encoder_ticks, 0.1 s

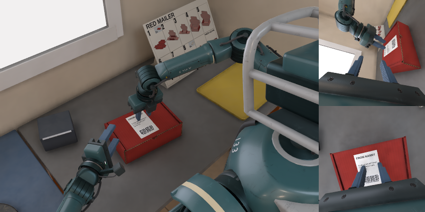R joints 104 4 -110 77 -86 72 -103, 529 30 108, 24 -2 -97, -7 -100 0, 34. L joints 96 79 -122 120 -136 -23 127, 459 189 174, 57 -82 -7, -12 0 -99, 50. Torso joints 298. Base. Camera -74 416 836, 57 -44 -69, -61 -79 -1
3228,2091,797,2923,1072,2863,871,34,3135,2950,664,3409,498,1792,3489,50,298,0,0,2048

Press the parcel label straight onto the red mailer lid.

3200,2059,782,2896,1050,2843,891,34,3135,2950,664,3409,498,1792,3488,50,298,0,0,2048
